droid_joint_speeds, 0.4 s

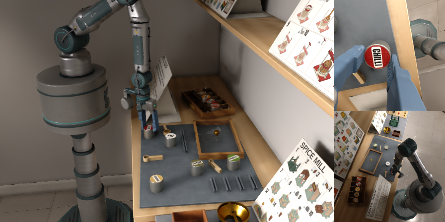R joints 32 51 130 -1 -1 -88, 344 -199 54, -1 0 -100, -83 55 1, 50. Torso joints 410. Base. Camera 323 -1680 847, 8 90 -43, 99 -10 -4

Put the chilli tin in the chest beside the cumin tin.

[0.00, -0.05, 0.02, 0.02, 0.03, -0.01, 0.56, 0.000, 0.000, 0.000, 0.000]
